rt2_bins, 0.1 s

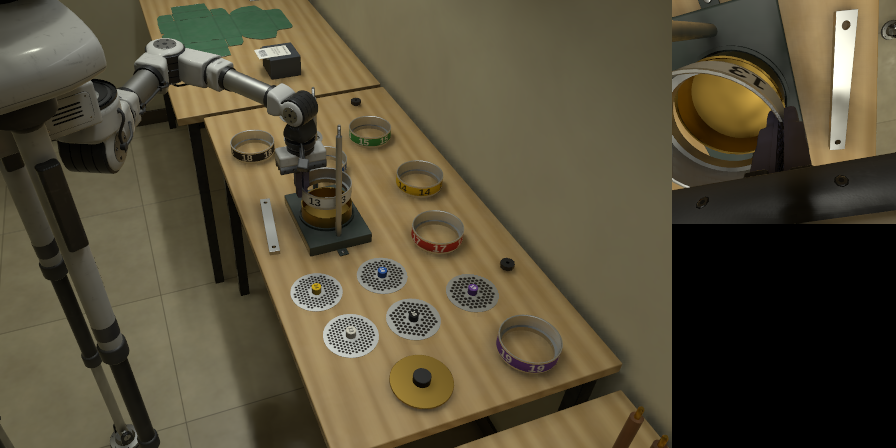R 655 -108 117, -1 -1 -100, -94 35 1, 3. Base. Camera -66 -1079 1034, 49 58 -65, 76 -65 0

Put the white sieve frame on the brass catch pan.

0 128 128 126 128 128 128 255 128 128 128
